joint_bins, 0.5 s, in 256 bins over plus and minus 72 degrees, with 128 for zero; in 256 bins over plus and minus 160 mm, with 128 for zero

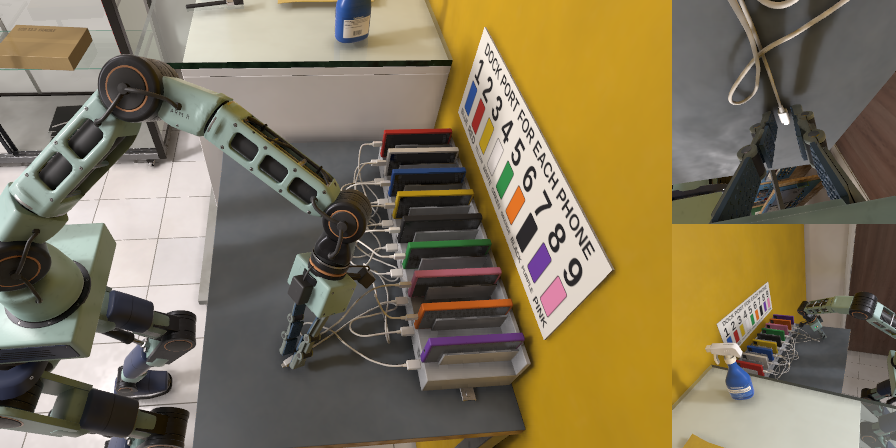R joints -28 48 -54 86 10 74 129, 491 -159 27, -33 -37 -87, 50 -85 17, 22. Torso joints 266. Base. Camera 502 -477 802, 9 61 -79, 99 -10 4

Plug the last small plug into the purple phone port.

128 128 128 128 128 128 128 0 128 128 128 128
